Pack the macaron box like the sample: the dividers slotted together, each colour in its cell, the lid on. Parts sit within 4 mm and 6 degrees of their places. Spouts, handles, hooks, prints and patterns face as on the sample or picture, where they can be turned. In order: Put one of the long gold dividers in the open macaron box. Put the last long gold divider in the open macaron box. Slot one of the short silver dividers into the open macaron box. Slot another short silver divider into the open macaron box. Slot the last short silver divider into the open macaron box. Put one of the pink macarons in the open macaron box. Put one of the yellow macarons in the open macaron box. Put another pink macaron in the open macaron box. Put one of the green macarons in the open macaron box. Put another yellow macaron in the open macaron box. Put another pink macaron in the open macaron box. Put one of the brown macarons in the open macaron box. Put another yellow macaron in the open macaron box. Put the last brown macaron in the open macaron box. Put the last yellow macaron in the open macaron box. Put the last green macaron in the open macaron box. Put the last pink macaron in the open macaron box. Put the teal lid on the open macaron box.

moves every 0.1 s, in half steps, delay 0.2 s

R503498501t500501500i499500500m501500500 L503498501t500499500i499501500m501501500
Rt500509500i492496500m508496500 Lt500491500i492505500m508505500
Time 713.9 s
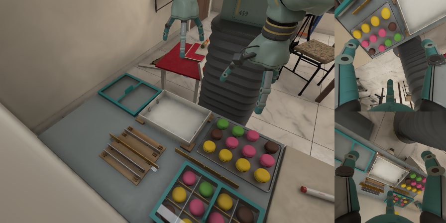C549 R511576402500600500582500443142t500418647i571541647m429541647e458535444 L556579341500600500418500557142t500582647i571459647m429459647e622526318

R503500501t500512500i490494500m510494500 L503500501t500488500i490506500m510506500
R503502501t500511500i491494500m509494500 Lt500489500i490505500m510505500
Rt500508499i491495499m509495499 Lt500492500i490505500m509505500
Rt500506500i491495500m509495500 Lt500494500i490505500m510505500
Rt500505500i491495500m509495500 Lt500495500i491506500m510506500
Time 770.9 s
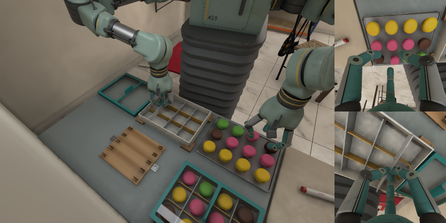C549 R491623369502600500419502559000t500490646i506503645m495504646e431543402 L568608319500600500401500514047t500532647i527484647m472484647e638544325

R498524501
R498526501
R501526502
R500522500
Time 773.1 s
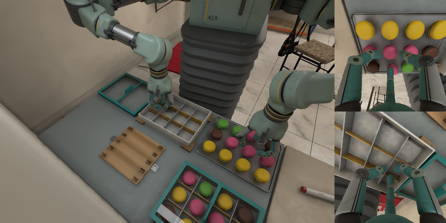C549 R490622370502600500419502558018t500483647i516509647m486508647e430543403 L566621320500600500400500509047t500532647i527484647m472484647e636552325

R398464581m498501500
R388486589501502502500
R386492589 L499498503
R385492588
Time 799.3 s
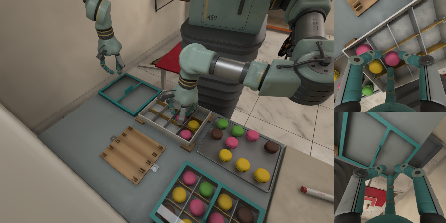C549 R440608407500600500420500560021t500481647i516509646m484509647e417538472 L508623354488599495418493557044t500530646i526485647m473485647e578558325

L585480481504476494500
L610490474504470494500
L622496472504468494500e607508484
L629498469506466493500
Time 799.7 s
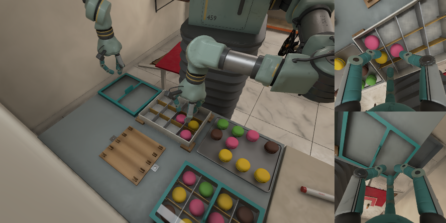C549 R440608407500600500420500560021t500481647i516509646m484509647e417538472 L516618352490599495414494551047t500532646i528484647m473484647e585555323

L630498471506464493500
L632498470505464492500
L628498471505464492500
L618500473505468492500
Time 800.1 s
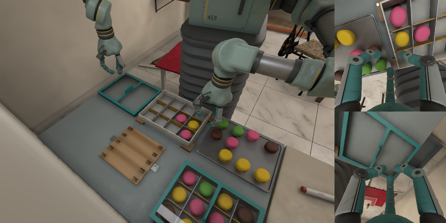C549 R440608407500600500420500560021t500481647i516509646m484509647e417538472 L537618347494600497406496533048t500532646i528484647m472484647e605556321

L600502477504472494500
L571510484503480497500
L545516490501488497500
L522518496
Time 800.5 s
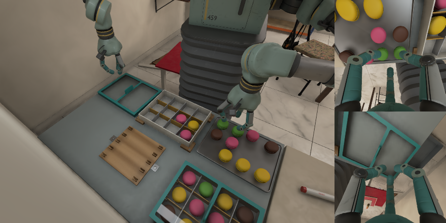C549 R440608407500600500420500560021t500481647i516509646m484509647e417538473 L557618342499600499401499514048t500532646i528484647m472484647e625555322

L508512499
L503506501
hold
hold
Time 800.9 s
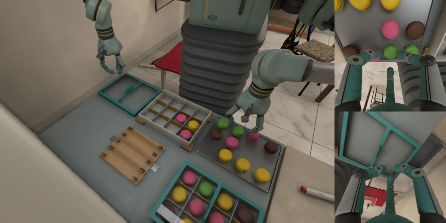C549 R440608407500600500420500560021t500481647i516509646m484509647e417538472 L563621341500600500400500509048t500532646i528484647m472484647e631556324

hold
L501506502
L500516500
L498528501
L500534500
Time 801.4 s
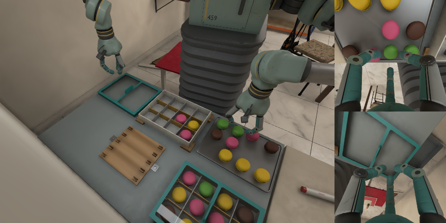C549 R440608407500600500420500560021t500481647i516509646m484509647e417538472 L563622341500600500400500509048t500532646i528484647m472484647e631557324

L501534502
L503530501
L503520501
L503512501
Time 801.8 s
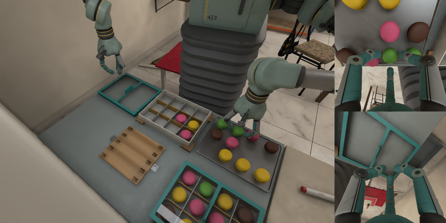C549 R440608407500600500420500560021t500481647i516509646m484509647e417538472 L562628341500600500400500509048t500532646i528484647m472484647e630561325

hold
hold
hold
Lt500496500i495502500m504503500
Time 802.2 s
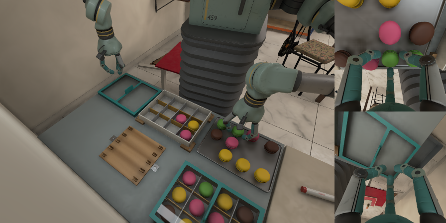C549 R440608407500600500420500560021t500481647i516509646m484509647e417538472 L562630341500600500400500509048t500532646i528484647m472484647e630562325

hold
Lt500496500i495502500m504502500
Lt500496500i495503500m505502500
Lt500496500i499501500m501500500
Lt500499500i498502499m502501499
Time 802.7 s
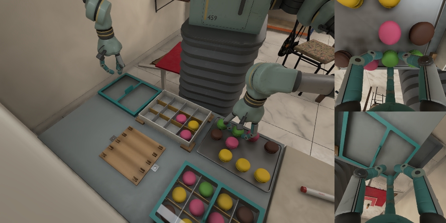C549 R440608407500600500420500560021t500481647i516509646m484509647e417538472 L562630341500600500400500509039t500528646i524486647m476486647e630562325

Lt500498499i495503498m505503498
hold
L503492501t500497499
L503480501
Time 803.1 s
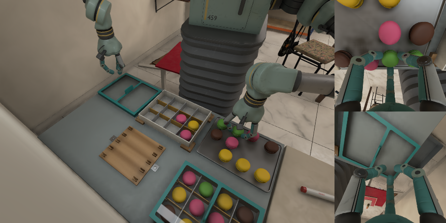C549 R440608407500600500420500560021t500481647i516509646m484509647e417538472 L562630341500600500400500509038t500527647i523487647m477487647e630562325

L501456502
L494430502
L472420504
L438432506
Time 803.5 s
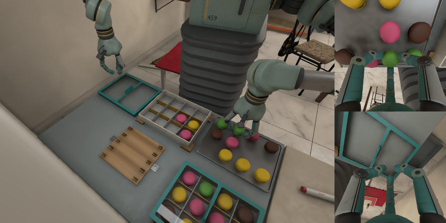C549 R440608407500600500420500560021t500481647i516509646m484509647e417538472 L562626341500600500400500509038t500527647i523487647m477487647e630560325

L403456508
L380478511
L369490510
L366496512
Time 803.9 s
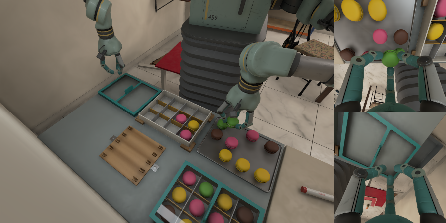C549 R440608407500600500420500560021t500481647i516509646m484509647e417538472 L551616341500600500400500509038t500527647i523487647m477487647e621554321

L367498511
L367498511e368506517
L369498510e373510526
L369500510
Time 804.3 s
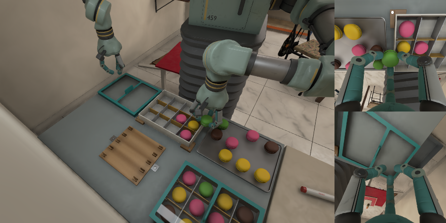C549 R440608407500600500420500560021t500481647i516509646m484509647e417538472 L528615343501600500400501509038t500527647i523487647m477487647e597554321

L386512510
L414532509
L448550504
L477554502
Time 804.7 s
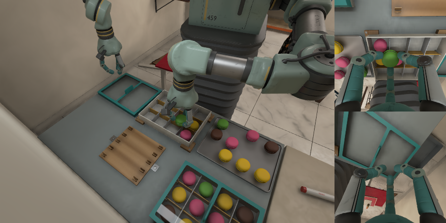C549 R440608407500600500420500560021t500481647i516509646m484509647e417538472 L506616344501600500400501509038t500527647i523487647m477487647e576555325

L494544502
L503528501
L503514501
hold
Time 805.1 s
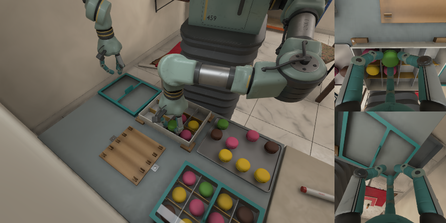C549 R440608407500600500420500560021t500481647i516509646m484509647e417538472 L501626344500600500400500509038t500527647i523487647m477487647e570561329

Lt500499499i498501499m502501499
Lt500499500i501500500m501500500
Lt500501500i502499500m499499500
Lt500503500i503498500m497499500
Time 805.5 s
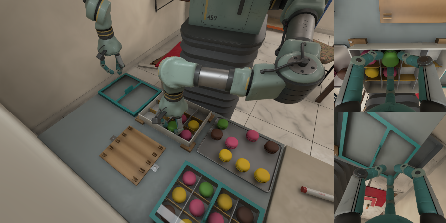C549 R440608407500600500420500560021t500481647i516509646m484509647e417538472 L501627344500600500400500509038t500528646i523487647m476487647e570561329

Lm497499500
hold
Lm498499500
hold
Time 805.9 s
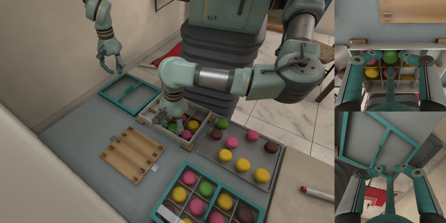C549 R440608407500600500420500560021t500481647i516509646m484509647e417538472 L501627344500600500400500509043t500530646i526485647m474486646e570561329

Lm498498500
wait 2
L504484500
L506470500m498499501
L522452490m499500501
L542446476t500501500i502499500m499500500
L574458453
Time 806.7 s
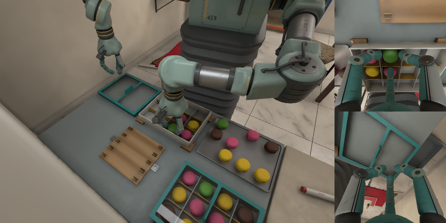C549 R440608407500600500420500560021t500481647i516509646m484509647e417538472 L501625344500600500400500509045t500530646i526485647m473485646e570560329

L600476437t500501500
L618492426e616494467
L623496422e622496474
L621498423e619494481
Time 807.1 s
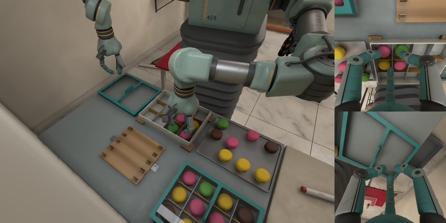C549 R440608407500600500420500560021t500481647i516509646m484509647e417538472 L514618336500600499400500509048t500531646i528484647m472485647e586554322

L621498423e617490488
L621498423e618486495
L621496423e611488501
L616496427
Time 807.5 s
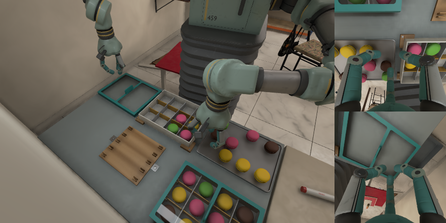C549 R440608407500600500420500560021t500481647i516509646m484509647e417538472 L531618325500600500400500509048t500532646i528484647m472485646e602554320

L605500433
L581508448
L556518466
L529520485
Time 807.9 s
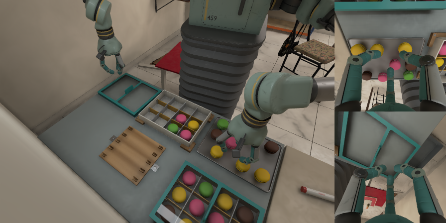C549 R440608407500600500420500560021t500481647i516509646m484509647e417538473 L551618312500600500400500509048t500532646i528484647m472485646e621551321

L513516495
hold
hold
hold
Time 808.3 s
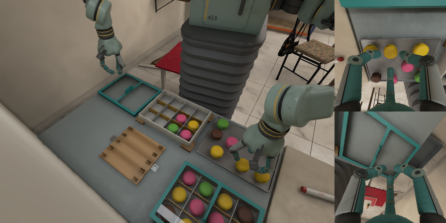C549 R440608407500600500420500560021t500481647i516509646m484509647e417538473 L558621308500600500400500509048t500532646i528484647m472485646e627552322

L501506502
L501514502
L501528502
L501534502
